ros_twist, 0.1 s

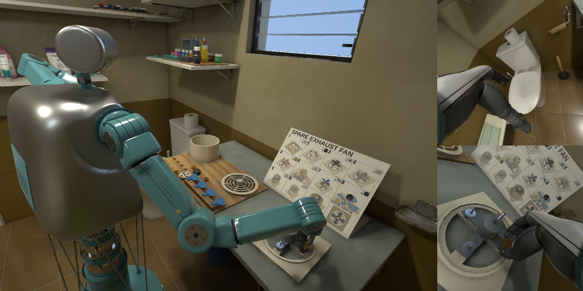R 395 -649 47, -1 0 -100, 100 -4 -1, 24, tips 15 27 125, 24 66 125, 6 66 125. L 365 446 157, 0 0 -100, -91 -42 0, 96, tips 15 12 123, 21 -106 124, 4 -106 125. Base. Camera -194 -767 627, 69 59 -42, 66 -75 4

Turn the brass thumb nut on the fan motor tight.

right_twist: {linear: {x: 0.006, y: -0.006, z: -0.001}, angular: {x: 0.00, y: 0.02, z: 1.69}}
right_gripper: {position: 0.017}
right_thumb: {thumb_x: 0.000, thumb_y: 0.000, thumb_z: 0.000}
right_index: {index_x: 0.000, index_y: 0.000, index_z: 0.000}
right_middle: {middle_x: 0.000, middle_y: 0.000, middle_z: 0.000}
left_twist: {linear: {x: 0.000, y: 0.000, z: 0.000}, angular: {x: 0.00, y: 0.00, z: 0.00}}
left_gripper: {position: 0.096}
left_thumb: {thumb_x: 0.000, thumb_y: 0.000, thumb_z: 0.000}
left_index: {index_x: 0.000, index_y: 0.000, index_z: 0.000}
left_middle: {middle_x: 0.000, middle_y: 0.000, middle_z: 0.000}
cmd_vel: {linear: {x: 0.000, y: 0.000}, angular: {z: 0.00}}
